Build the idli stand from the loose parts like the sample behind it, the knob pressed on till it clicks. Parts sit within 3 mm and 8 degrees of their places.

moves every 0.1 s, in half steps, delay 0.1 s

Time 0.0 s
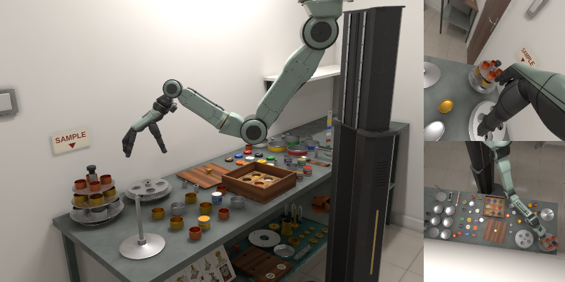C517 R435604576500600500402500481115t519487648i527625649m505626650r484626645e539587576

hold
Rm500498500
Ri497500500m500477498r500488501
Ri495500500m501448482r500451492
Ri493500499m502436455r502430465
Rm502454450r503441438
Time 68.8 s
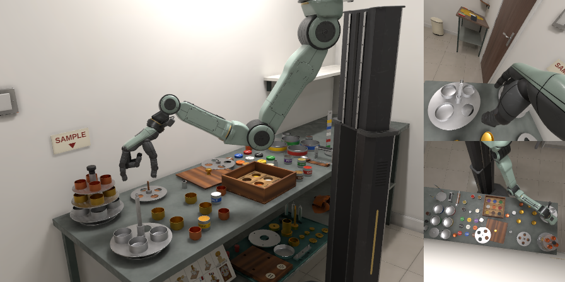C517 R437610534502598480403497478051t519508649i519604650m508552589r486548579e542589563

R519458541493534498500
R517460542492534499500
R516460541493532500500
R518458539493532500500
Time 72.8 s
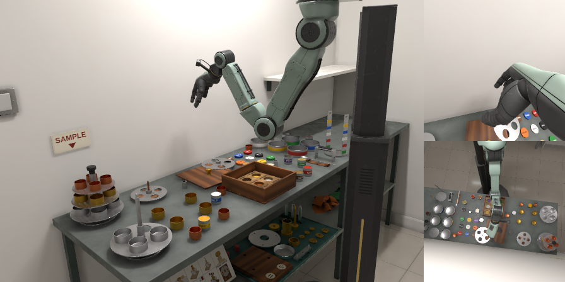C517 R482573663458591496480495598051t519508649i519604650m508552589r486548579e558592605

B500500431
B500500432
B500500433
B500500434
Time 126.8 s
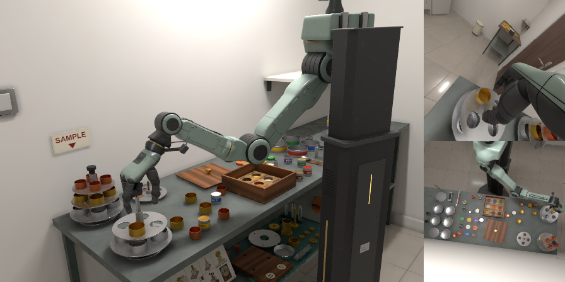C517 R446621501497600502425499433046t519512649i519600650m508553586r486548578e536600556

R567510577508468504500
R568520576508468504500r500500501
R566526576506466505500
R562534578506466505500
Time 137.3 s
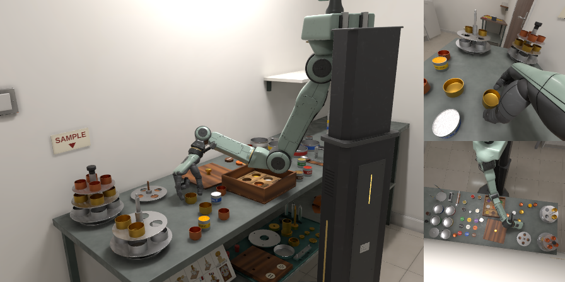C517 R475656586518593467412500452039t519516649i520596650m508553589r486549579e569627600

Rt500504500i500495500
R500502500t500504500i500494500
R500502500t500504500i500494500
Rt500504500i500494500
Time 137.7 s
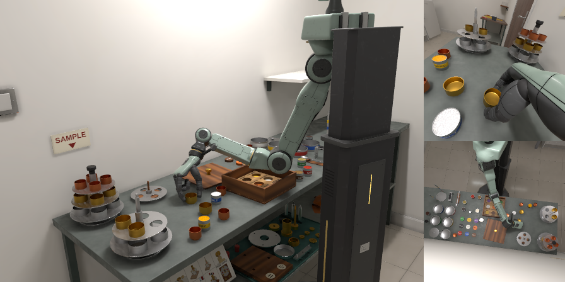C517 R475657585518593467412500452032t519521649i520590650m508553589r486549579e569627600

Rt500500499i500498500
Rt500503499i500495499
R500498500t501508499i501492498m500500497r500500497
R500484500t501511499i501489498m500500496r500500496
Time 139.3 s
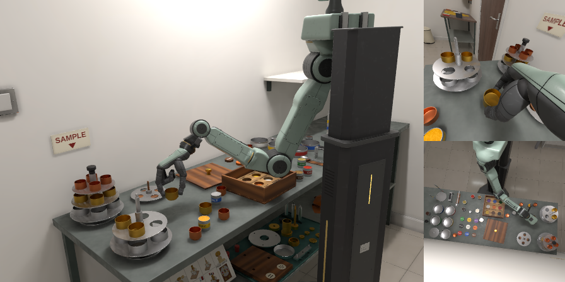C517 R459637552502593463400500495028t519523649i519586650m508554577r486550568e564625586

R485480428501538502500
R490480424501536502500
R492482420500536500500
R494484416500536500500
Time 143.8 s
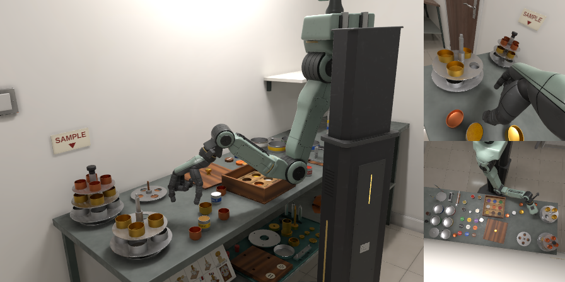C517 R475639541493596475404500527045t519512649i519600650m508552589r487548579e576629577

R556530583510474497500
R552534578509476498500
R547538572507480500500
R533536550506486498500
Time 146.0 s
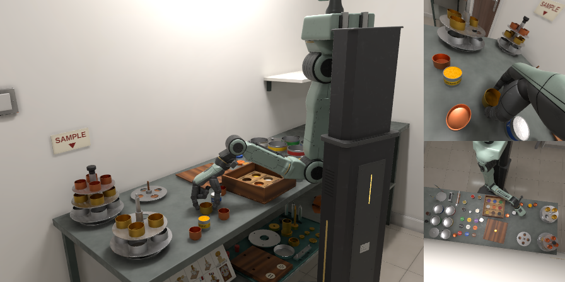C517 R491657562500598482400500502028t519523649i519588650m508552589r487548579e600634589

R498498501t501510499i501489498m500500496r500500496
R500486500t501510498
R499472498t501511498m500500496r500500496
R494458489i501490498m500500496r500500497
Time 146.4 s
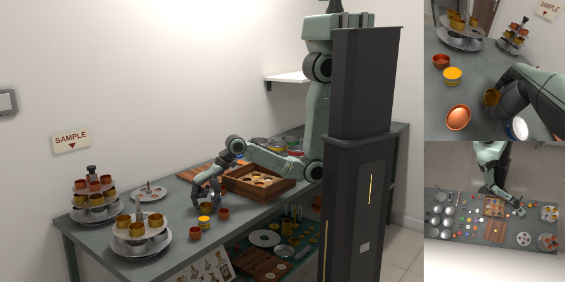C517 R491656562500598482400500502027t519523649i520586650m508553586r487548576e600634589

R486452475m500500496r500500497
R471452452502498499500m500500496r500501497
R459456433502496499500
R450462422500496500500m500500496r500501497
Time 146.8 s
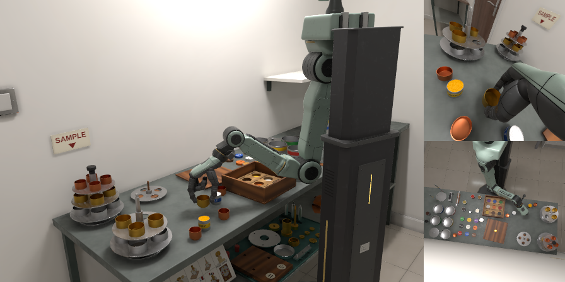C517 R487646556499598483400500502027t519523648i519586650m508553581r487549572e591633587

R446466423500496500500
R440468428500496500500m500501497r500501497
R432470434498496501500
R423472443498496501500
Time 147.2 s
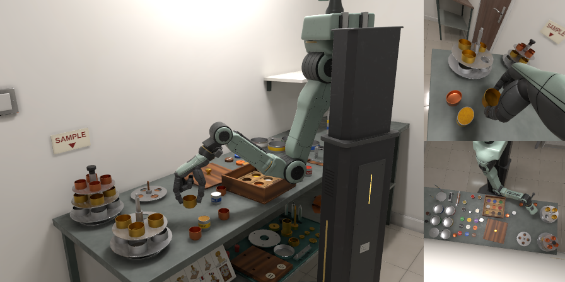C517 R475639539501599483400500498027t519523648i519586650m508553577r486550569e574629579

R418476449498496501500r500501499
R413478456498496501500
R411482460
R413488466498498501500
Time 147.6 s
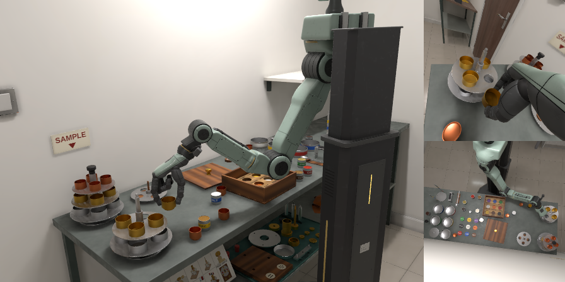C517 R458634527502599483400501495027t519523648i519586650m508554576r486551567e556620571

R421496470
R444508480500498503500
R469518489
R486514498
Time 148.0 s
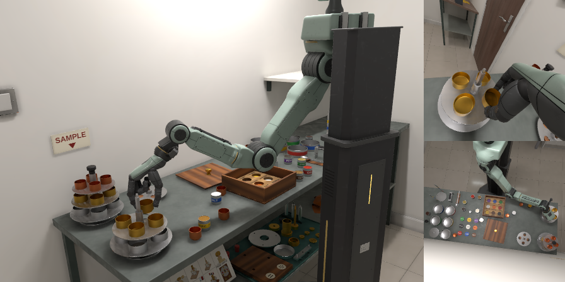C517 R441633520503599483400501493027t519523648i519586650m508554576r486551567e544610566

hold
R500502503
hold
hold
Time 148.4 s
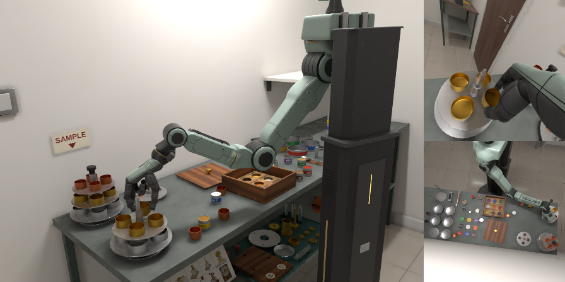C517 R439635520502599483400500493027t519523648i519586650m508554576r486551567e543610566

hold
R500502500
R500508500
R500514500
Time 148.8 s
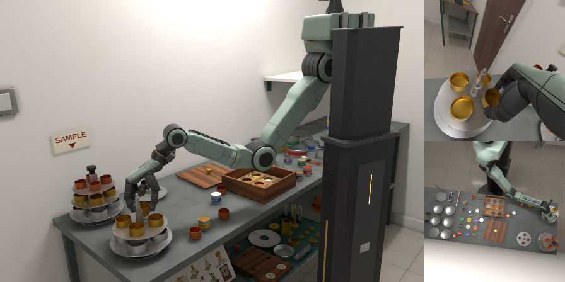C517 R439635520501599483400500493027t519523648i519586650m508554576r486551567e543610566

R500514500
R500512500
R500508500
R500504500
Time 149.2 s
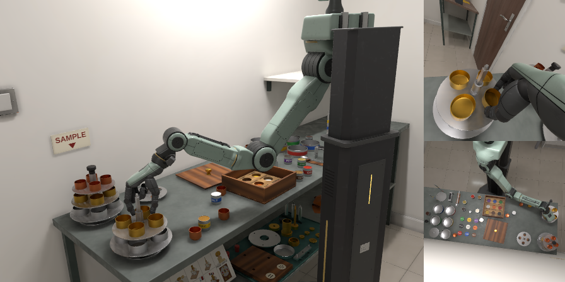C517 R439638520501599483400500493027t519523648i519586650m508554576r486551567e544610566

Rt500510499
R500500500
hold
hold
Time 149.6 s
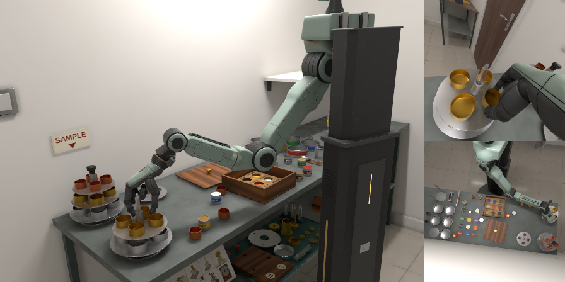C517 R439639520501599483400500493027t519523649i519586650m508554576r486551567e544611566

Rt500508499i501493499
R500500500497500500500t500503500i500497500
Rt500499500i500501500
R501498502
R501496502t500499500i500501500
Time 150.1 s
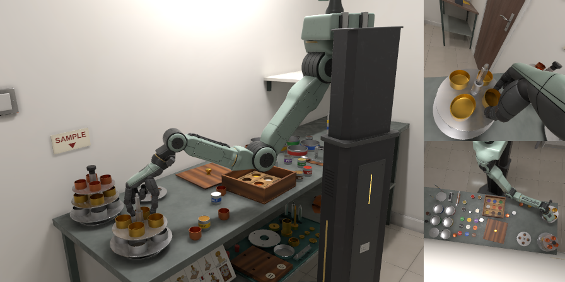C517 R439639520501598482400500493029t519522649i519587650m508554576r486551567e544611566

R500492500t500499500
R500476500t500497500i500503500
R499460506500502500500t500494500i500507500m500499504r500499504
R498462537500508500500t501494500i500508500m500499508r500497507
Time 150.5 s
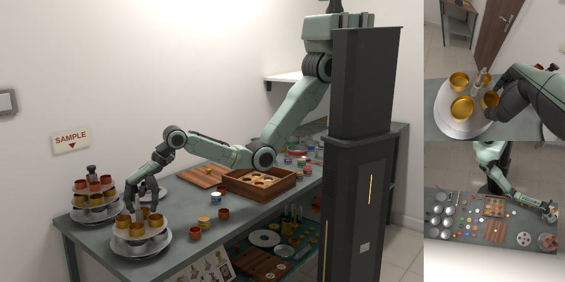C517 R439635520501598482400500494033t518520649i519589650m508554576r486551567e543610566

R495472572497516500500t501497500m500498509r500498509
R493488593494522499500m500500507r500499507
R492500602493526500500m500500505r500500505
R493510603493528500500m500501504r500500503
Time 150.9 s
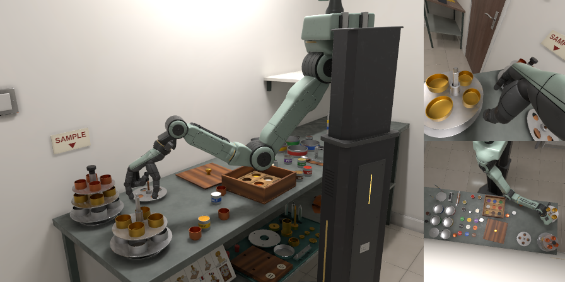C517 R438630536498598479400500507039t519516649i519596650m508552586r487549577e543611571

R492510602493530500500
R493510599496532501500r500500501
R494510600494534502500
R494512600494534502500
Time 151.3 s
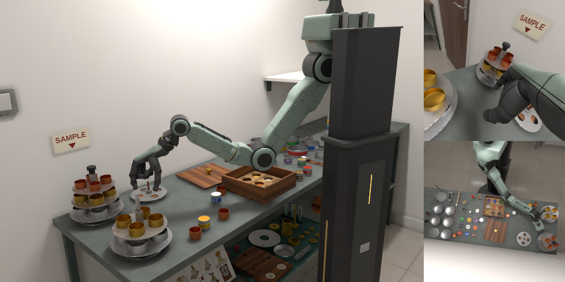C517 R436632558492596474405500530040t519516649i519596650m508553589r487549579e546615580

R492512602495534504500
R494512600495532504500
R494512600495532504500
R494512600495530504500
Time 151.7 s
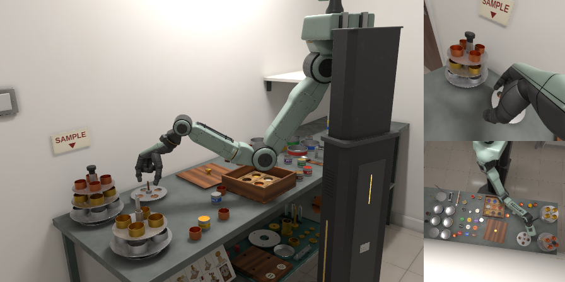C517 R434635581483595472415500553040t519516649i519596650m508553589r487549579e549618587

R494518600495528504500
R494526595496524505500
R495536582498520504500
R498548550500514503500
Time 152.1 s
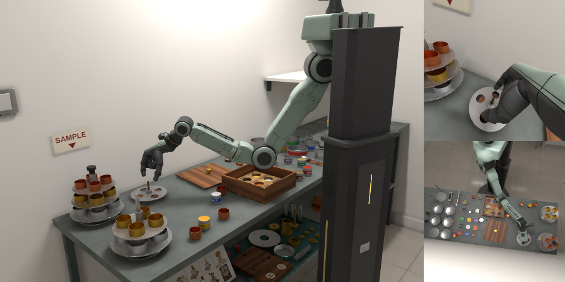C517 R432639602475593473428500569040t519516649i519596650m508553589r487549579e551619593

R498556517
R500552500
R502540499
R502524499
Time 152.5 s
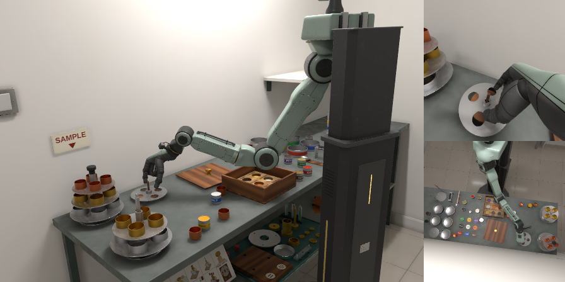C517 R431651606473593474431500572040t519516649i519596650m508553589r487549579e554620595

hold
hold
R500498500
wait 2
R498498497t500503500i500496500
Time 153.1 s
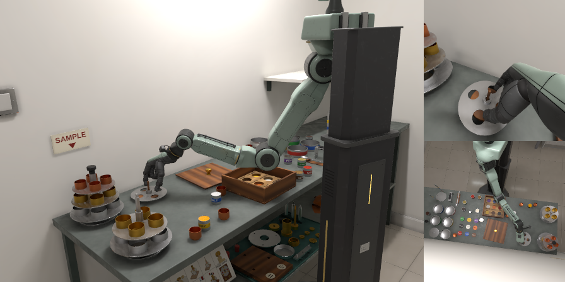C517 R431653606473593474431500572040t519516649i519596650m508553589r486549579e555621595

R495500496t500505500i500495500
R494502495i500495500
R495506494t500504500i500495500
R495510494t500504500i500495500
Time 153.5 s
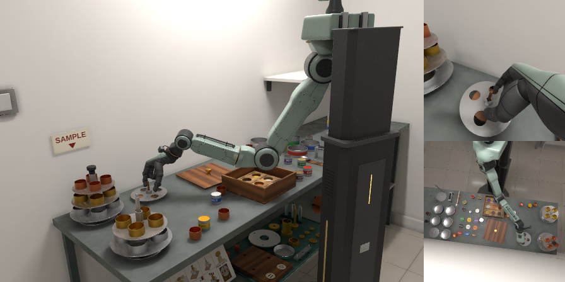C517 R430653605473593474431500572033t519520649i519592650m508553589r486549579e554620594

R496514495t500504500i500495500
R498512497t500504500i500495500
R498510497t500504500i500495500
R499508498t500505500i500495500
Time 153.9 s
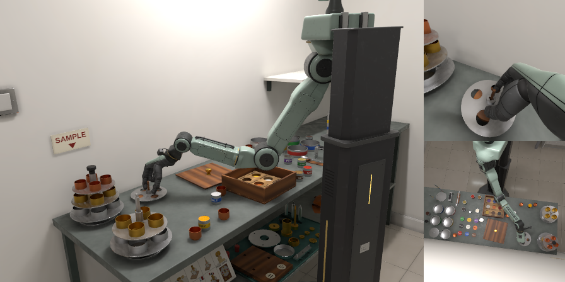C517 R429655605473593474431500572026t519524649i520586650m508553589r487549579e553620594

R500506500t500505500i501494500
R501504502t500505500i501494500
Rt500500499i501494500
R500506500i500494500
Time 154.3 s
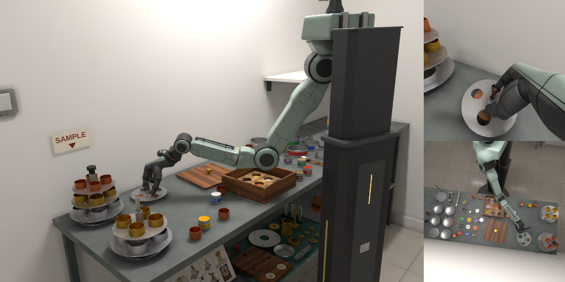C517 R429656604472593474431499572018t520529649i521579650m508553589r487549579e553620594

Rt500499500i500494500
Ri500494500
R502506499i501493499
Rt500505499i501494498
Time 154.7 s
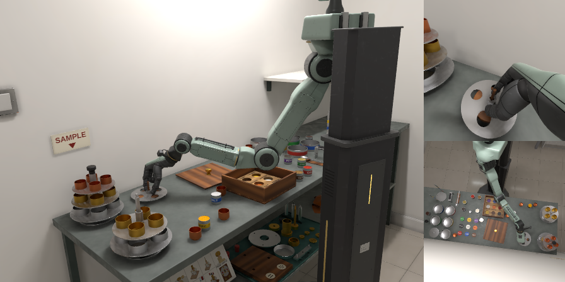C517 R429656605472593474431499572018t519527649i521575651m508553589r487549579e553620594

R502506496t501511498i502491497m500500497r500500497
Rt501515497i502487496m500500496
R502502499499500498500r500500496
R500500500t501515497i502486496m500500496r500500497
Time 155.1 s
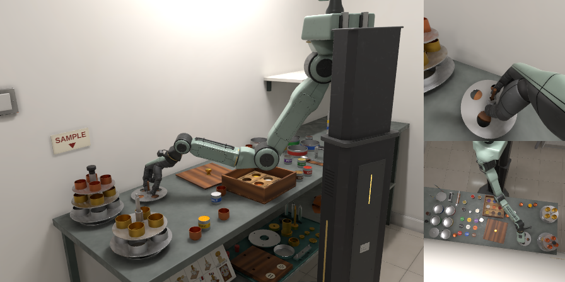C517 R429656604472593474431499572017t520527649i521574650m508553586r487549577e554620594

R500498500m500500496r500500497
Rt501512498i501491497m500500496r500500497
Rt501508499i501494499m500500496r500501497
R501500502m500500496r500501497
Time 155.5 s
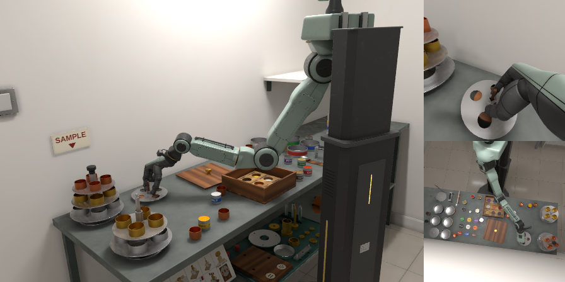C517 R429656604473593474431500572017t519527649i521573650m508553582r487549573e553620594

hold
Ri500493498r500501498
hold
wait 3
R500498500
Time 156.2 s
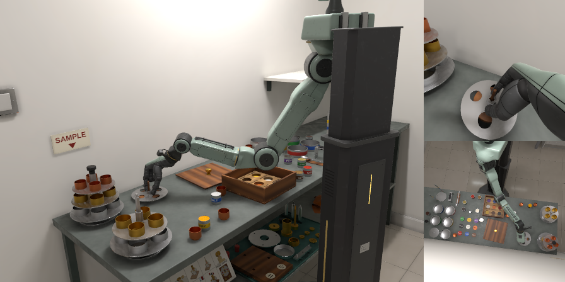C517 R429656604473593474431500572017t519526649i521573651m508553578r486551569e553620594

hold
hold
hold
R500490500t500506499i501495499
R500482500t500502500i500498500
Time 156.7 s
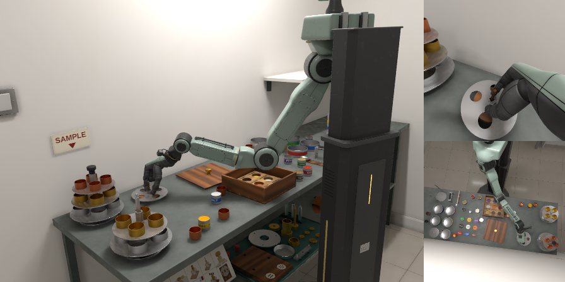C517 R429656604473593474431500572016t519527649i521572650m508553578r486551569e553620594

R500478500t500497500i500502500
R500478500t500496500i500502500
R502478499t500496500i499507500m500500502r500499503
R500480500t500495500i498512500r500499506
